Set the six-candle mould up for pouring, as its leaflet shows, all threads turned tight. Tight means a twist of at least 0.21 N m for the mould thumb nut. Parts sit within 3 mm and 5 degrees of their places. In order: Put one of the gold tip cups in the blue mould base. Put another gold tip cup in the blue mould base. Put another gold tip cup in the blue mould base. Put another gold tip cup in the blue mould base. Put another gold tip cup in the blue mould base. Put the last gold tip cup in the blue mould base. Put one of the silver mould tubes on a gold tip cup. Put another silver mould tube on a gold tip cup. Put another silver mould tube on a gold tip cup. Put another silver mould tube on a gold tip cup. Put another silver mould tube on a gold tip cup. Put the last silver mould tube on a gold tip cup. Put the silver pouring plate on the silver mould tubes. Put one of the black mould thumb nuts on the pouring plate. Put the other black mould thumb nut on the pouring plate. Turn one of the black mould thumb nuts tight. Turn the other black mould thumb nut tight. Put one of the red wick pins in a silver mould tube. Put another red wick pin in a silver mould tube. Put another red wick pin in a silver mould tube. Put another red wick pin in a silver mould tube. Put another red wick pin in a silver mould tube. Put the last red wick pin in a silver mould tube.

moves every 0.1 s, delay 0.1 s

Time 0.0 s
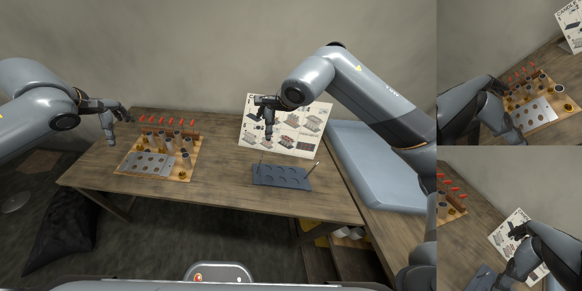C547 R538582349500600500502500600096t517487622i529606624m506607625r482607621e610562279 L417578342500600500498500400096t517513622i529394624m506393625r482393621e369556244 E501547

hold
B500500496
B500500485
B500500469
R502500500 L502500501 B500500454
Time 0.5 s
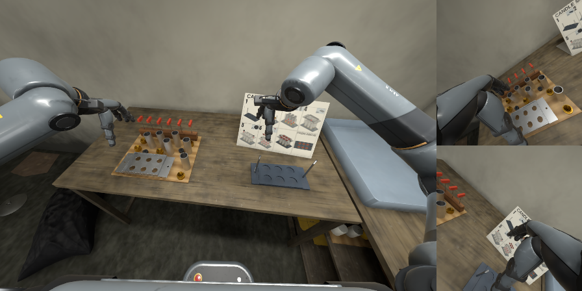C547 R538582349500600500502500600096t517487622i529606624m506607625r482607621e610562281 L417579342500600500498500400096t517513622i529394624m506393625r482393621e369556242 E501547

B500500443
R503500500 B500500436
R501500499 L501499500 B500500431
B500500428
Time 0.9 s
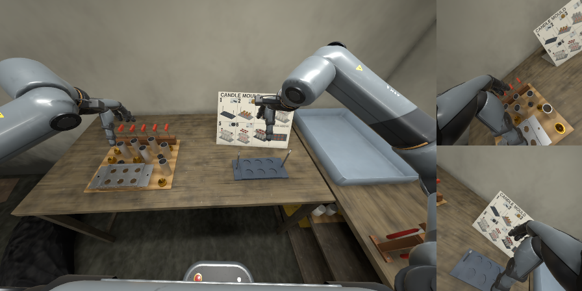C547 R538582349500600500502500600096t517487622i529606623m506607625r482607621e609561282 L417579342500600500498500400096t517513622i529394624m506393625r482393621e368556240 E501547

R500500499 B500500428
B500500433
B500500441
B500500451
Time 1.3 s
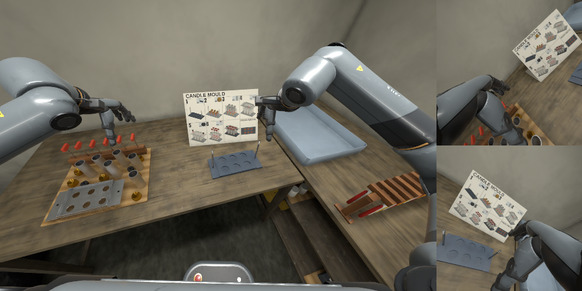C547 R538582348500600500502500600096t517487622i529606623m506607625r482607621e609561281 L417578343500600500498500400096t517513622i529394623m506393625r482393621e368555241 E501547

B500500463
R498499500 L498500499 B500500478
hold
R498500500 L498501499
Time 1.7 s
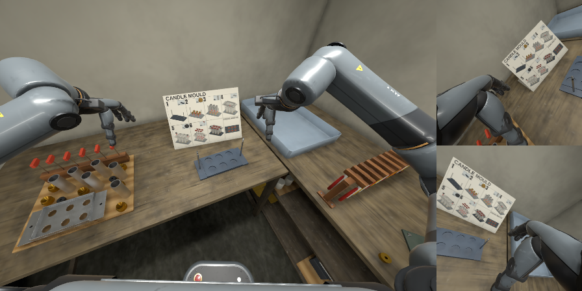C547 R538582348500600500502500600096t517487622i529606624m506607625r482607621e610561279 L417578342500600500498500400096t517513622i529394623m506393625r482393621e369555244 E501547

hold
hold
L501499500
hold
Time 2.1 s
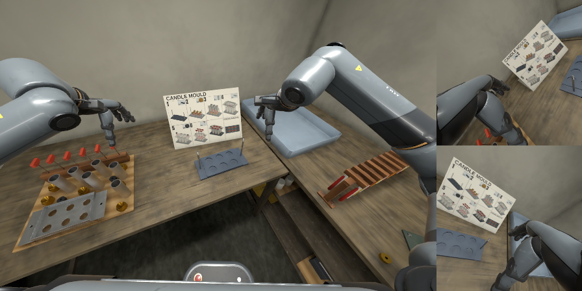C547 R538582348500600500502500600096t517487622i529606624m506607625r482607621e611562279 L417579342500600500498500400096t517513622i529394623m506393625r482393621e369556244 E501547

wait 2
E503500
E521498
E551496
E578494
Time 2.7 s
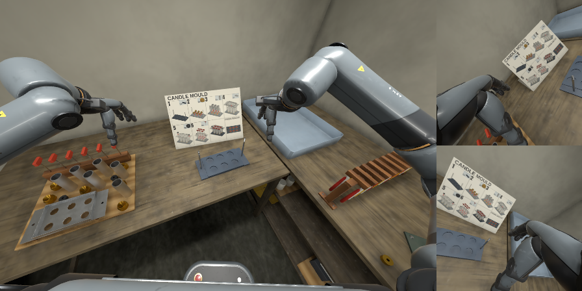C546 R541582347500600500504500600096t517487622i529606623m506607625r482607621e612562276 L419578344500600500496500400096t517513622i529394623m506393625r482393621e369556247 E502547

E590493
E579494
E551496
hold
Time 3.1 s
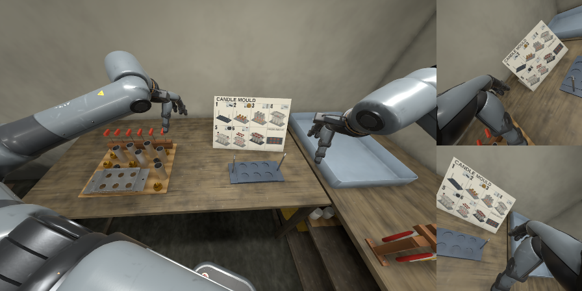C545 R578582325500600500538500593096t517487622i529606623m506607625r482607621e621562235 L463579363500600500462500407096t517513622i529394623m506393625r482393621e383557288 E522545

hold
hold
hold
hold
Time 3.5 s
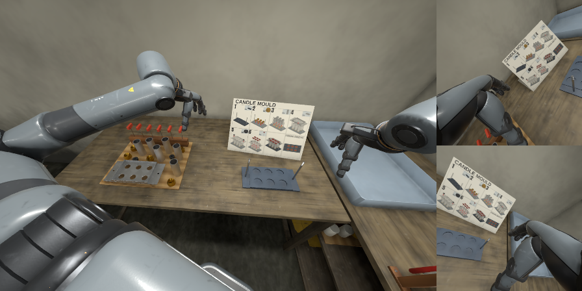C545 R586583318500600500546500589096t517487622i529606623m506607625r482607621e621562224 L475579365500600500454500411096t517513622i529394623m506393625r482393621e388557298 E527545

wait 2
R498501500500500501500
R495502499500499503500
R490504498501499507500
R484505496501498510500e501502493
R479506495501498513500e501502492
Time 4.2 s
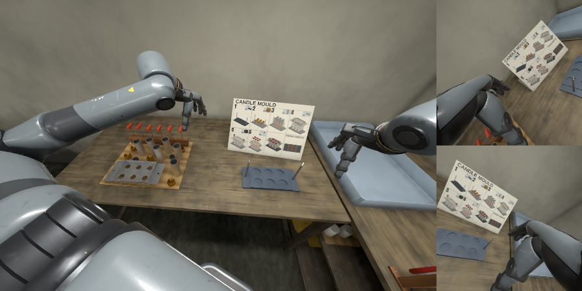C545 R584584318494600500545502589096t517487622i529606623m506607625r482607621e621564223 L475579365500600500454500411096t517513622i529394623m506393625r482393621e388557298 E527545

R475506493501499517500e501505489
R470505491501499522500e501506486
R466502490501499526500e500505486
R464497489500501529500e500507485
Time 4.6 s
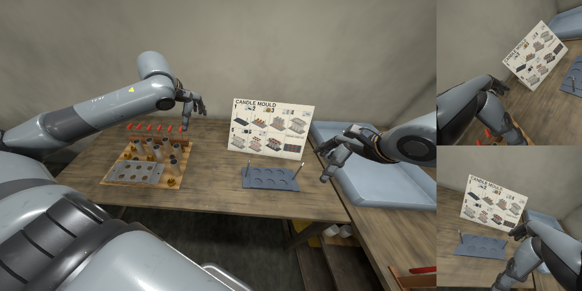C545 R572586315470595501541512590096t517487622i529606623m506607625r482607621e621565219 L475579365500600500454500411096t517513622i529394623m506393625r482393621e388557298 E527545

R463491487499503532500e499508484
R463485487498504536500e499508481
R466479488497507540500e498508479
R471472490495510543500e498506477
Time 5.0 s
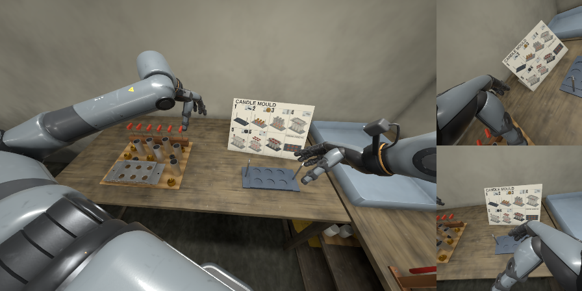C545 R554582309429571502534531589096t517487622i529606623m506607625r482607621e621568211 L475579365500600500454500411096t517513622i529394623m506393625r482393621e388557298 E527545

R480465493492512546500e498504476
R491462498490515547500e497505476
R504459504487518550500e496505477
R520454513483522554500e496503480
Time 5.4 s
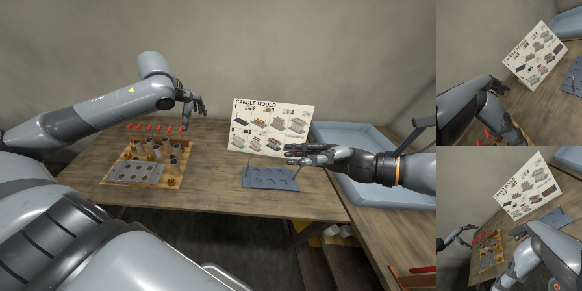C545 R543565307402512514519559579096t517487622i529606623m506607625r482607621e620570201 L475579365500600500454500411096t517513622i529394623m506393625r482393621e388557298 E527545

R537451521479525559500e497500483
R552455526475526563500e498499486
R564466526474525565500e498498487
R572481523473525567500e497499489
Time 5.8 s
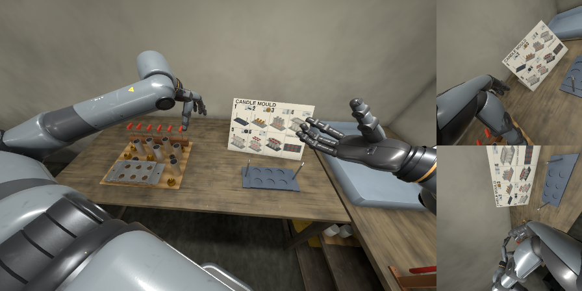C545 R559542316434447553479581555096t517487622i529606623m506607625r482607621e619569194 L475579365500600500454500411096t517513622i529394623m506393625r482393621e388557298 E527545

R575499519473524568500e497500489
R573515513475524568500e498498490
R569531506475524567500e498496489
R560543499476524565500
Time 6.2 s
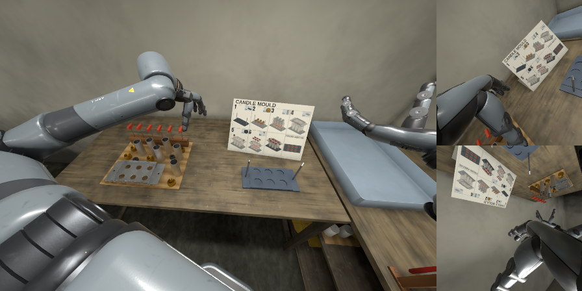C544 R594541326519453586424549544096t517487622i529606623m506607625r482607621e618568189 L475579365500600500454500411096t517513622i529394623m506393625r482393621e388557298 E527545

R549552492477525563500
R538557485478526560500
R527559479479526557500
R517555475480527552500
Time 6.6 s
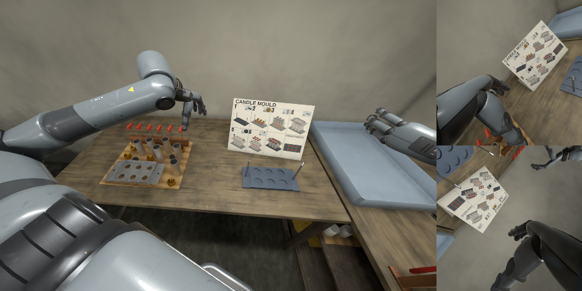C545 R618565323562527574425491566096t517487622i529606623m506607625r482607621e617566185 L475579365500600500454500411096t517513622i529394623m506393625r482393621e388557298 E527545

R512544473482527546500e499492495
R510528473484527539500e500488495
R509514474486526532500e501486499
R506505476488525528500e501486499
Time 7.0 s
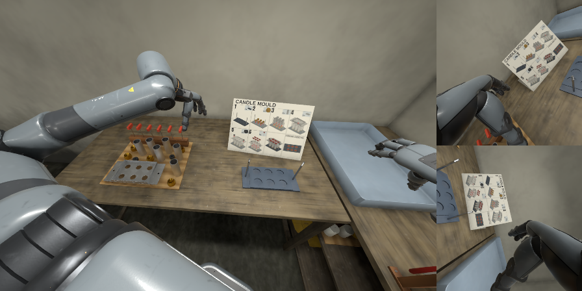C545 R623586311544582537472474592096t517487622i529606623m506607625r482607621e616563182 L474579365500600500454500411096t517513622i529394623m506393625r482393621e388557298 E527545

R503501479490522523500e501485500
R500499481491519519500e500488498
R499499483492516516500e500490499
R498499486493514513500e501490500
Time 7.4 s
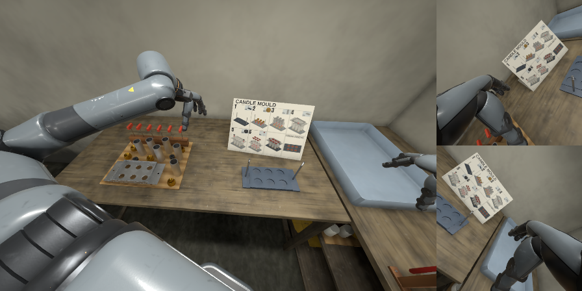C545 R624589300517598511512487598096t517487622i529606623m506607625r482607621e616558181 L474580365500600500454500411096t517513622i529394623m506393625r482393621e388557298 E527545

R497498489494511510500e500493500
R497497493496507507500e501495500
R498498495498505504500e500497499
R499500497499502502500e500499499
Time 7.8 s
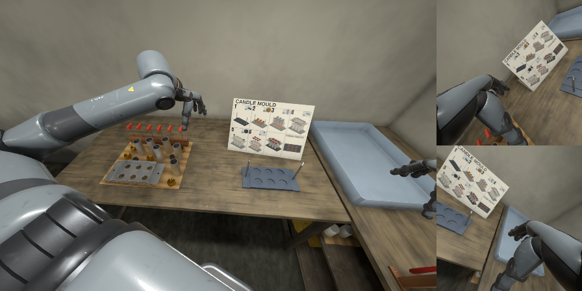C545 R622588295502600501530498595096t517487622i529606623m506607625r482607621e616555181 L475579365500600500454500411096t517513622i529394623m506393625r482393621e388557298 E527545

hold
hold
hold
Lm500502500
Lm500519499r501511502
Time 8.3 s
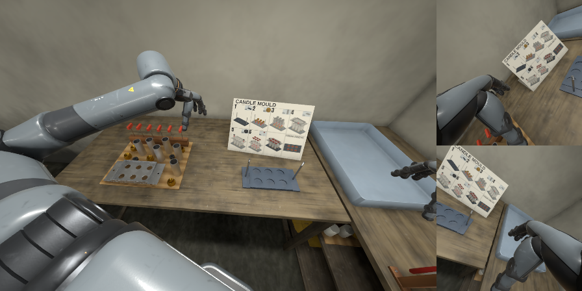C545 R622588294500600500532500595096t517487622i529606623m506607625r482607621e616554181 L475579365500600500454500411096t517513622i529394623m506393625r482393621e388557298 E527545

Lm500544486r504542495
Li500501500m500556464r505563468
Lm500543457r504553450
Lm500520468r501526455
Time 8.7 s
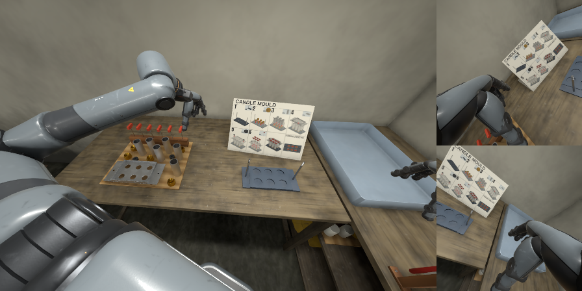C545 R622588294500600500532500595096t517487622i529606623m506607625r482607621e616554181 L474579365500600500454500411076t517513622i529395624m506445602r487447605e388557298 E527545

hold
Lm500502493r500502492
Li500501501m500500495r500500495
L498500499t500494502i499511502m500500496r500499496
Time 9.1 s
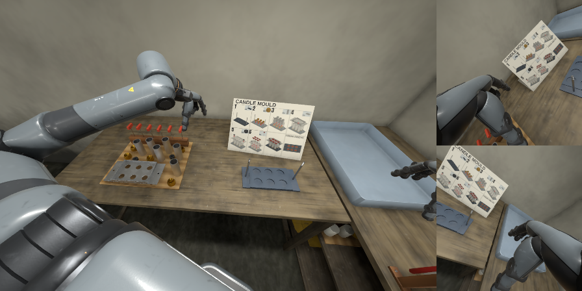C545 R622588294500600500532500595096t517487622i529606623m506607625r482607621e616554181 L475579365500600500454500411071t517513622i529395624m506456578r487461570e388557298 E527545

L496500497t500489502i498517502
L491511493501504500500t500488501i499514500
L484527489504509501500t500488500i499510499
L481535487506513501500t500490500i499509500
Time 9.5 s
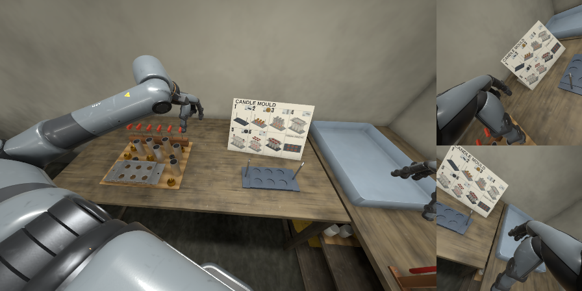C545 R622588294500600500532500595096t517487622i529606623m506607625r482607621e616554181 L471583363500600501450501413051t517501624i527411625m506456575r487460567e387561296 E527545

L482534487507516502500t500488500i499512500
L484531488508517502500t500487500i500505500
L486528489508517502500t500490500i500505500
L487526490507517502500t500498500i500505500
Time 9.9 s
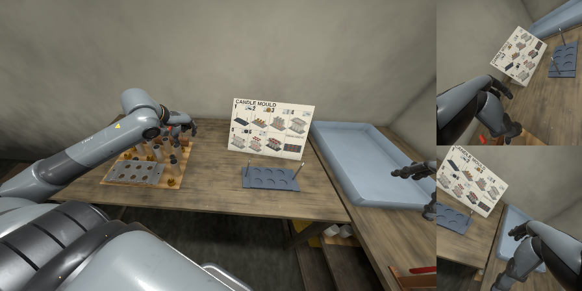C545 R622588294500600500532500595096t517487622i529606623m506607625r482607621e616554181 L464598359499599513431509428032t517488624i526421625m506456575r487460567e384577280 E527545

L487525491507517503500t501490499i499516498m500500497r500500498
L487525491507518503500t500499500i500501500m500500501r500500501
L488524491507518502500t500496500i500502500m500500501r500500501
L488524491507517502500t499502500i501492501r500500501
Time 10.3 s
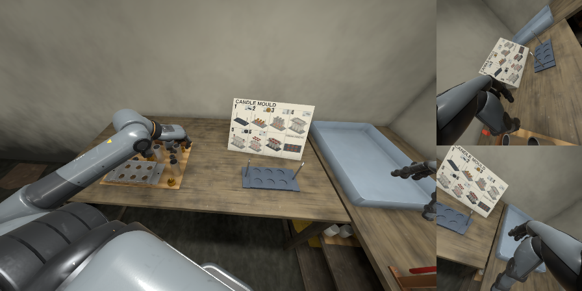C545 R622588294500600500532500595096t517487622i529606623m506607625r482607621e616554181 L458609355501597524414513450022t517482623i526430624m506456574r487460566e382582266 E527545

L488525491508517502500
L487525491508518502500
L487524492507518502500t500501500
L486525492507517502500
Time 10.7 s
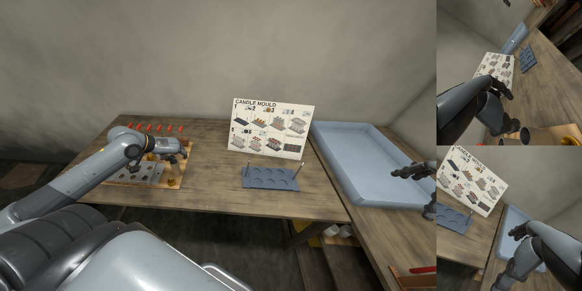C544 R622588294500600500532500595096t517487622i529606623m506607625r482607621e616554181 L453619351506594534404515476026t517483623i526424625m506456575r487460567e382584255 E527545

L486527491507517502500
L485528490507518502500
L484530490507518502500
L482533489507516502500
